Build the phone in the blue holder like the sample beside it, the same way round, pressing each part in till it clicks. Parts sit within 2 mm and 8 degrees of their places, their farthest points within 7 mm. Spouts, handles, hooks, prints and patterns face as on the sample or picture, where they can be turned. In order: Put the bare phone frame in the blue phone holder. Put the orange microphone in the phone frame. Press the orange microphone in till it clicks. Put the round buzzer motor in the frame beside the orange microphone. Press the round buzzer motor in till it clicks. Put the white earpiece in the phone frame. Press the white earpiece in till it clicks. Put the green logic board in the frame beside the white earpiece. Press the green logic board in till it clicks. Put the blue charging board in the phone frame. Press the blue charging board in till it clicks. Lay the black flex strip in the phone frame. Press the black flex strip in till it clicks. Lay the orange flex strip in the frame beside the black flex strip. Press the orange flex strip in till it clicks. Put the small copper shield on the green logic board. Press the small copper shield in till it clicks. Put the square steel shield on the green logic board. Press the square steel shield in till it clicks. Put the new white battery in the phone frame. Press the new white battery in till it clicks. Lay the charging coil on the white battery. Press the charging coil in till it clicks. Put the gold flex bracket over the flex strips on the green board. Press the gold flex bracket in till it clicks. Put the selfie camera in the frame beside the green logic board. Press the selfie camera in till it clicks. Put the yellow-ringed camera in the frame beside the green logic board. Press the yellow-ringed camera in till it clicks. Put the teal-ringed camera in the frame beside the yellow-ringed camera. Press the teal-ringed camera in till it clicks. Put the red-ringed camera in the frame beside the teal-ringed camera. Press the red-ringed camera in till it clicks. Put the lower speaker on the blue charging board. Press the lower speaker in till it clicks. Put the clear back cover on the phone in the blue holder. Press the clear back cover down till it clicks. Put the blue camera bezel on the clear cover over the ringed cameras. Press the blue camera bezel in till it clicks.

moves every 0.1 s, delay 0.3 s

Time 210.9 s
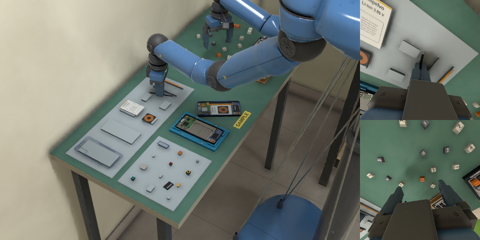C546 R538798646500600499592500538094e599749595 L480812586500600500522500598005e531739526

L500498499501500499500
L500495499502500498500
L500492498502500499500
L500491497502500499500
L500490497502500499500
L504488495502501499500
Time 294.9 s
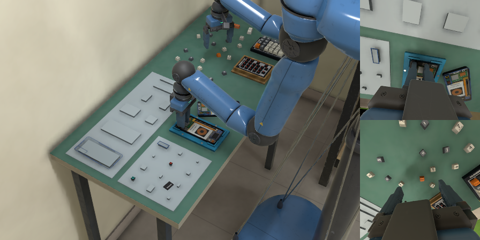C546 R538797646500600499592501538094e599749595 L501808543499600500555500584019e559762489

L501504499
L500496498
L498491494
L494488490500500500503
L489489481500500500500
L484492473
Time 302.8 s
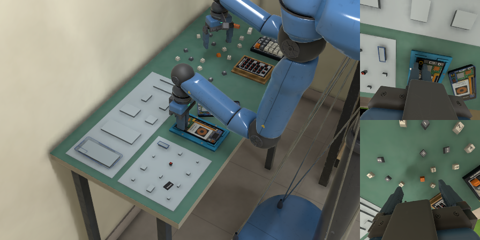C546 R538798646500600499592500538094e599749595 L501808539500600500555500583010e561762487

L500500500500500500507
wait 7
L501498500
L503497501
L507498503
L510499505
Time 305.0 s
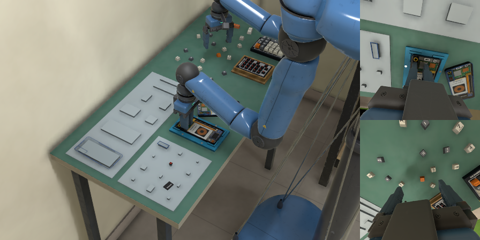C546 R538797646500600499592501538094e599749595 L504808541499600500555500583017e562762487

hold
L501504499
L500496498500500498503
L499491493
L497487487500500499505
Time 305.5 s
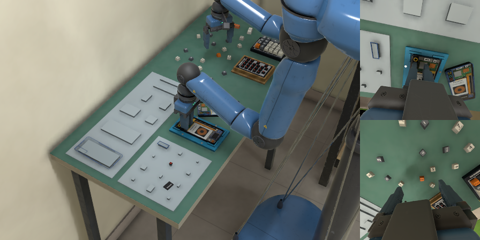C546 R538797645500600499592501538094e599749595 L504808541498600500555501583018e562762487

L494489476
L490492466
L488496458500499500500
L485500453500499500504
L484500451
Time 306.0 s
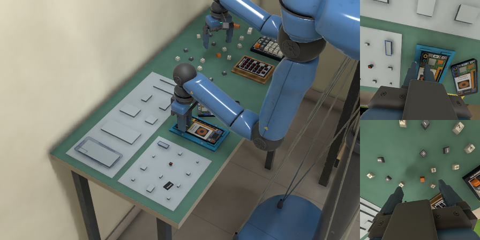C546 R538797646500600499592500538094e599749595 L501803530500600500555500583022e563763484

L485500452
L487502458
L489504465
L493505477
L496505488
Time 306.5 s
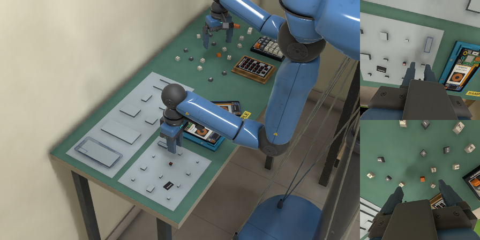C546 R538798646500600499592500538094e599749595 L493803507501600501554499584026e566763481

L498503495
hold
hold
hold
hold
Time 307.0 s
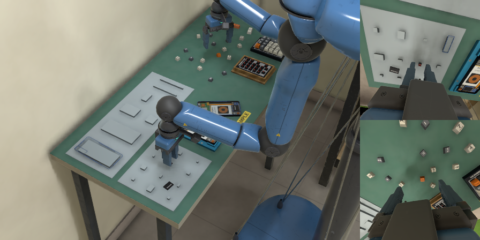C546 R538798646500600499592500538094e599749595 L490806498500600500554500584026e566763480

L500503500500500500497
L500507500
L500509500
L501508500
L501505500
L500502500
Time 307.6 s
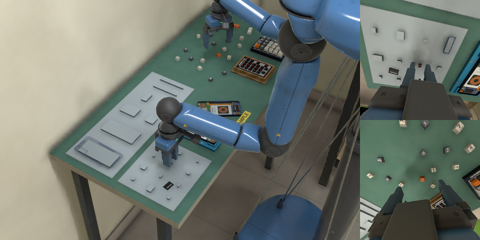C546 R538798646500600499592500538094e599749595 L490808498500600500554500584026e566763480

hold
hold
L500500500500500500484
hold
hold
hold
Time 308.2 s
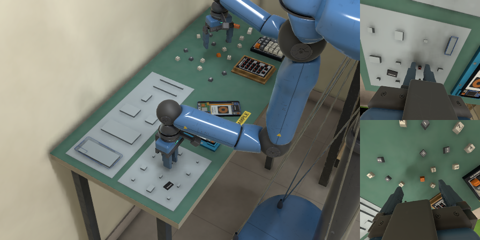C546 R538798646500600499592500538094e599749595 L490810498500600500554500584023e567763480

hold
L500500499500500500497
hold
hold
hold
L501497500
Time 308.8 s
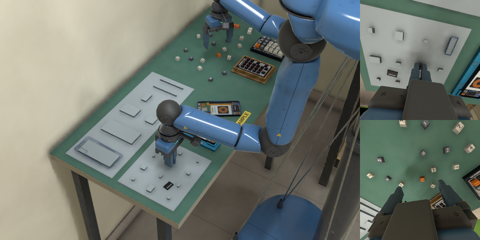C546 R538798646500600499592500538094e599749595 L490810498500600500554500584008e567763480

L501494501
L502490505
L503487511
L506488521
L509491531
L512495539
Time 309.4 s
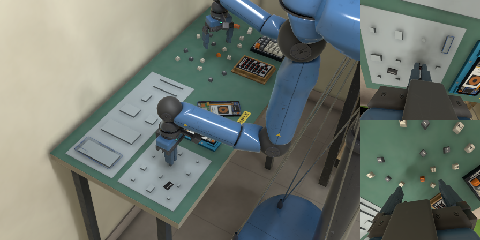C546 R538797646500600499592500538094e599749595 L491806500500600500554500584008e566763480

L513499544
L514500546
L514500544
L512504538
L509507531
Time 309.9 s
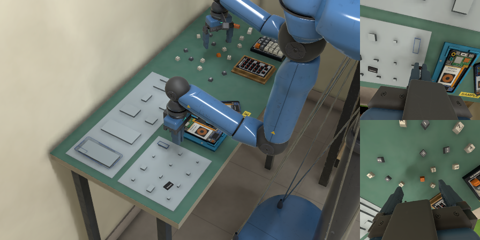C546 R538798646500600499592500538094e599749595 L498803522500600499554501584008e565763482

L506508521
L504508511
L501506505
L500503501
L500502500
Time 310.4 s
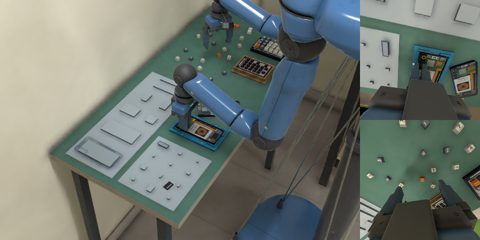C546 R538798646500600499592500538094e599749595 L503806536500600499554500584008e562762486

hold
hold
hold
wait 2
L501499500
hold
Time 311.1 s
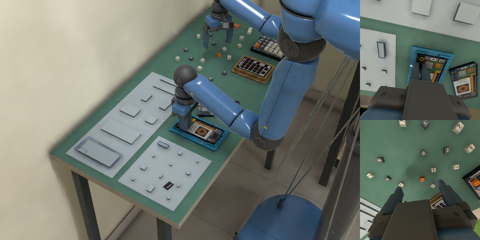C546 R538798646500600499592500538094e599749595 L503808537500600500554500584008e562762486

hold
hold
L500500499500500500508
hold
hold
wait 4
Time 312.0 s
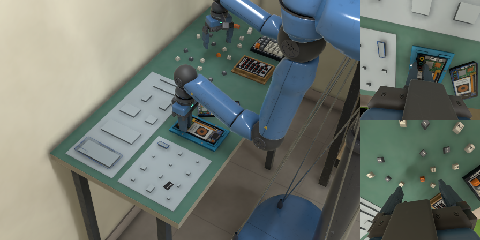C546 R538798646500600499592500538094e599749595 L503808537500600500554500584016e563762486

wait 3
L501498501
L503497501
L507497503
L510499504
L508500503
L504501501
L502502500
L501503500
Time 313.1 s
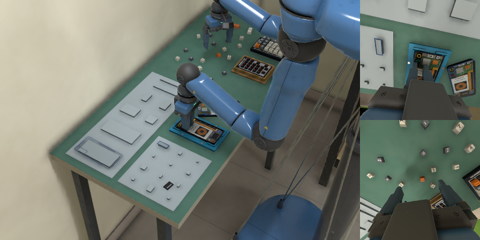C546 R538798646500600499592500538094e599749595 L506807538500600500554500584016e564763485

L500506500
L500508500
L500509499
L500511499
hold
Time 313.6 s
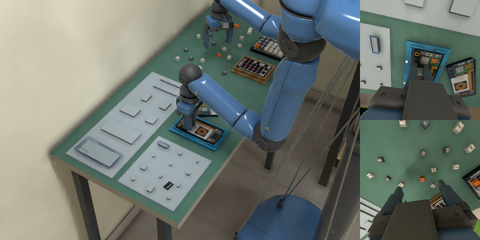C546 R538797646500600499592500538094e599749595 L507808539500600500554500584016e564763485

L501511500
hold
hold
L501503499
L500496499500499498503
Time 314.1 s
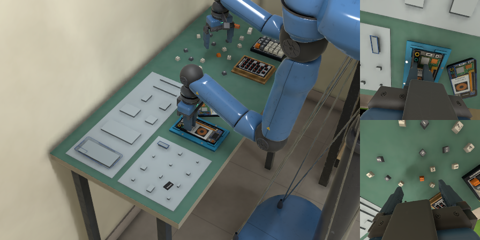C546 R538797645500600499592501538094e599749595 L507808538499600500554501584016e564763485

L499491496500495499500
L498487492500490500506
L498489485500480500500
L495492479500471500508
L492496473500464500500
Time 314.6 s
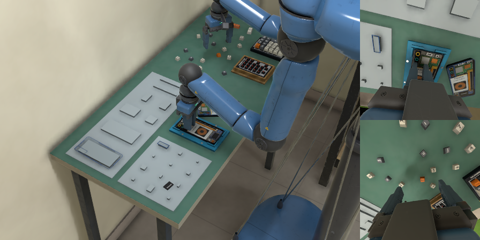C546 R537798646500600499592500538094e599749595 L506807538500600500552500586016e564763485

L491500470500459500503
L491501469500457500500
L491500469500456500504
L492499468499456500500
L492499469499457500503
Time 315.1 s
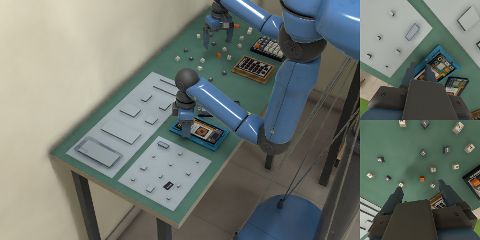C546 R538797646500600499592500538094e599749595 L503803525500600500496500600027e567763481

L492500469500457500500
L491500469500456500503
L491500469499457500500
L491500469499457500503
L492500469499456500500
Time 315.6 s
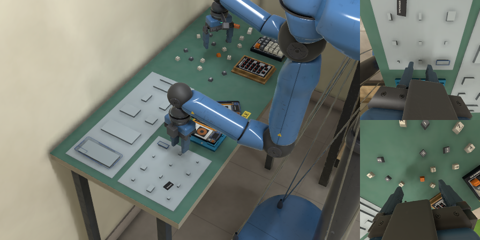C546 R538797646500600499592500538094e599749595 L497803506501600501417500556038e570763479

L492500468499457500503
L492500469499457501500
L491500470499458501500
L492502473500463500500
L494504478500470500500
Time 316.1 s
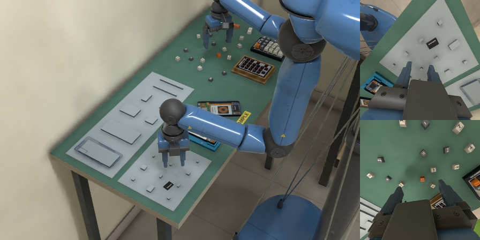C546 R538798646500600499592500538094e599749595 L492803491501600500401501484043e569763479

L496505486499480500500
L498504493499489500500
L500502497
hold
L500500500500500500500
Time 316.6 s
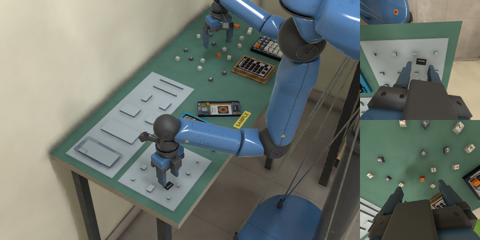C546 R538797646500600499592500538094e599749595 L488805477500600500431500427043e566763479

hold
L500500500
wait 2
L501505500
L501511500
L501512500
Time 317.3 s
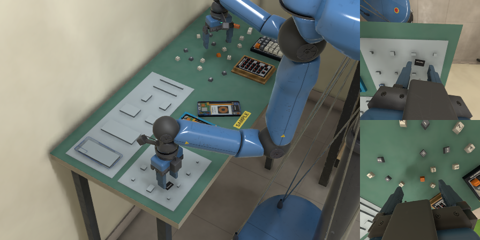C546 R538798646500600499592500538094e599749595 L488806477500600500433500426043e566763479

L500511500
L500508500
L500504500
hold
hold
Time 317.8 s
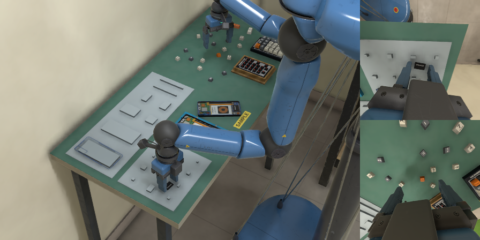C546 R538798646500600499592500538094e599749595 L488811477500600500433500426043e567763479

L500500500500500500481
hold
hold
hold
hold
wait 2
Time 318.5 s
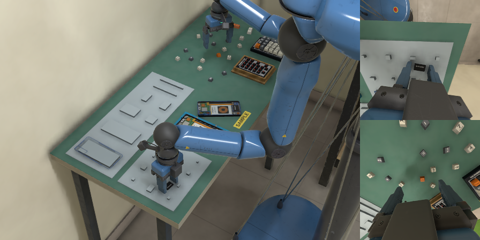C546 R538798646500600499592500538094e599749595 L488812477500600500433500426042e567763479

hold
L501494500
L501489500500501500500
L502486503500505500500
L505484507500511500500
L509486512500520500500
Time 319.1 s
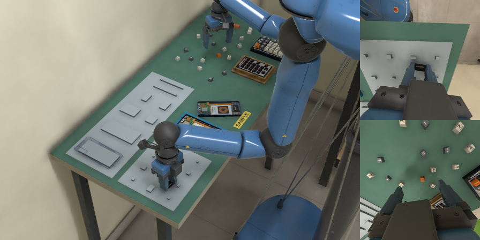C546 R538798646500600499592500538094e599749595 L488810477500600500433500426029e567763479

L513490518500529500500
L517495522500537500500
L520498525501541500500
L520500526501543499500
L520500526500543499500
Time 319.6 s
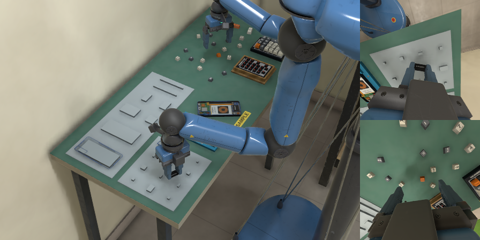C546 R538798646500600499592500538094e599749595 L493803483500600499410500456029e570763479

L520500526500543500500
L520500526501544500500
L520500526501543499500
L520500527501543499500
L520500526501543500500
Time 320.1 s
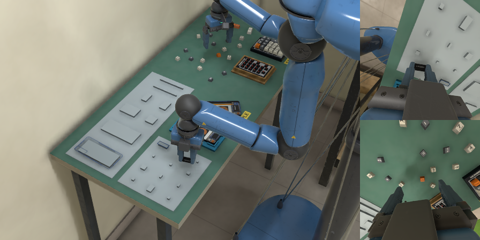C546 R538798646500600499592500538094e599749595 L505803498500600499407500537029e579763477

L519500526501543500500
L520500526500543500500
L520500526500543500500
L520499526500543499500
L519500525501543499500
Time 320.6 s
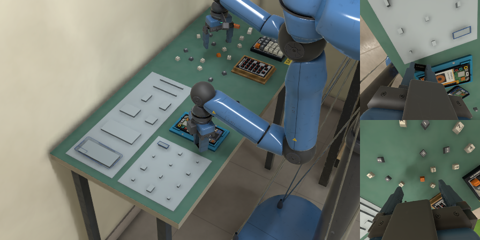C546 R538798646500600499592500538094e599749595 L516803512500600500466500594029e583762472

L516504522501537499500
L513507518500529500500
L509508512500520500500
L505507507501511500500
L502506502501504500500
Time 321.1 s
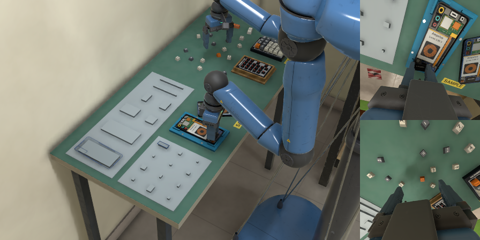C546 R538798646500600499592500538094e599749595 L527804525500600500541500591029e580762469

L501504500500501500500
hold
hold
hold
hold
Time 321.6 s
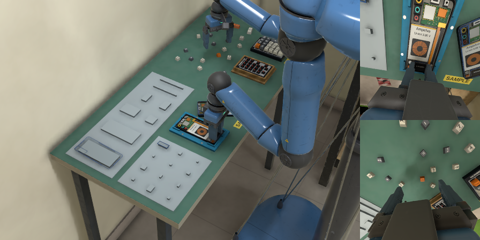C546 R538797646500600499592500538094e599749595 L529808528500600500555500584029e580762468

hold
L500500500500500500510
L500500500500500500507
hold
hold
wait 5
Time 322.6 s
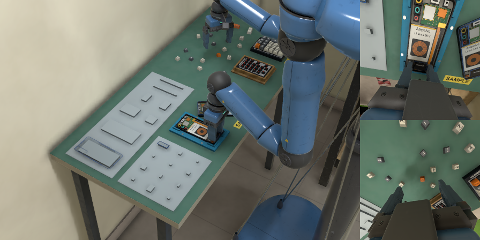C546 R538798646500600499592500538094e599749595 L529808528500600500555500584037e580762468

hold
L499500501
L498500501
L498501501
hold
L500501500
L500501500500500500489
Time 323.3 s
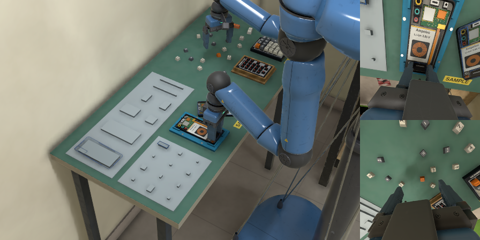C546 R538798646500600499592500538094e599749595 L528808528500600500555500584036e579762468

L500500500
hold
hold
hold
hold
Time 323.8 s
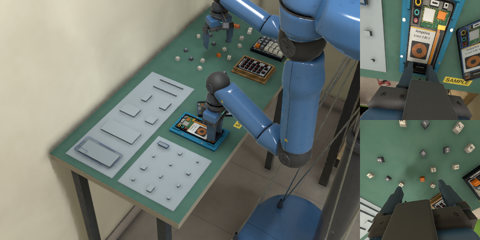C546 R538798646500600499592500538094e599749595 L528808529500600500555500584031e579762469

hold
hold
hold
L501499499
L502499499
L502500499
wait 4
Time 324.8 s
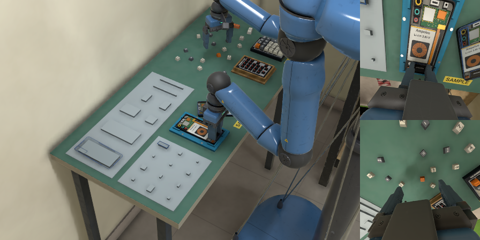C546 R538798646500600499592500538094e599749595 L528808528500600500555500584029e580762468

hold
hold
L500500500
hold
L500500500500500500510
L500500500500500500507
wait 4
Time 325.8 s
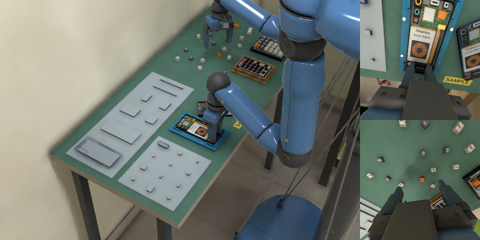C546 R538798646500600499592500538094e599749595 L528808529500600500555500584029e579762468

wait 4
L500497500
L500496500500500500464
L500497500
hold
hold
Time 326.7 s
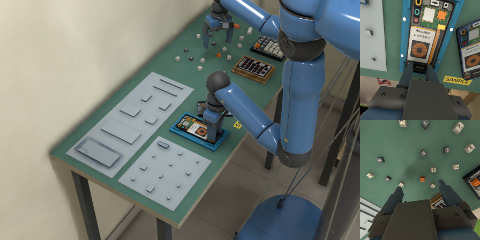C546 R538798646500600499592500538094e599749595 L528808529500600500555500584036e579762468

hold
hold
hold
L500501500
L500503500
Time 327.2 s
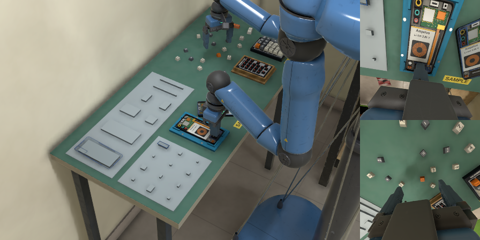C546 R538798646500600499592500538094e599749595 L528807529500600500555500584000e579762469

L501506500
L501507499
L501510499
L501512499
hold
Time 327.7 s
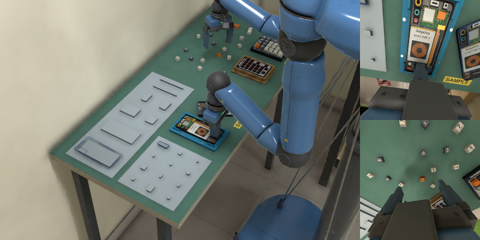C546 R538797646500600499592500538094e599749595 L528808529500600500555500584000e579762468

hold
L501504499
L500496499500500499510
L496491498
L489488497500500500520
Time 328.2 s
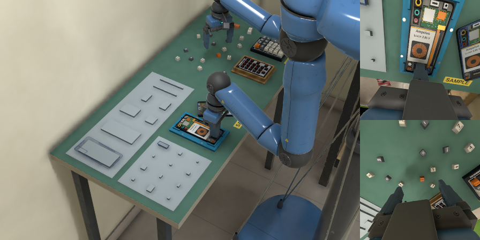C546 R538797645500600499592501538094e599749595 L528808529499600500555500584000e579762469

L477489495
L466492493500501500511
L458496492
L452499492500501500510
L449500491
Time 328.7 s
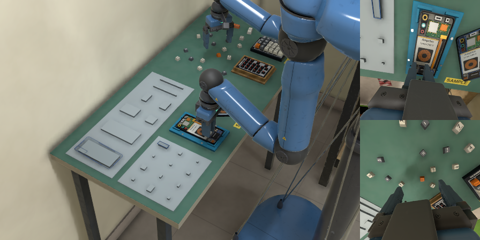C546 R538797646500600499592500538094e599749595 L520804527500600500555500584026e577763472

L450500490499500501509
L451500490499501501500
L451500490500501501510
L450499490
L450499490500501500510
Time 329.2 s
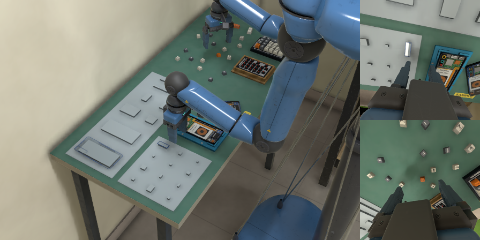C546 R538798646500600499592500538094e599749595 L494803523501600500556500583049e563763483

L450500491
L450500491500501501510
L450499490
L451499490499500501509
L451500491
